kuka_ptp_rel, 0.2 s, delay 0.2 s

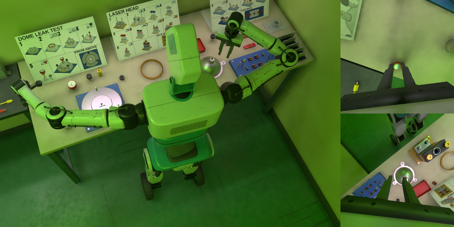R joints 128 75 -101 122 -68 106 89, 329 -333 1111, 0 0 -100, 64 77 0, 35. L joints 74 77 -89 47 -82 76 -85, 379 702 870, 0 -1 -100, -81 -58 0, 27. Torso joints 397. Base. Camera -540 285 2506, 39 -16 -91, -28 -96 5

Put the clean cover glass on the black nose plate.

R: PTP_REL {A1 -0.03, A2 -0.07, A3 -0.02, A4 -0.05, A5 -0.01, A6 -0.02, A7 0.00}
L: PTP_REL {A1 4.18, A2 1.53, A3 1.73, A4 2.46, A5 -3.32, A6 4.93, A7 1.43}
L: GRIP(21.6)
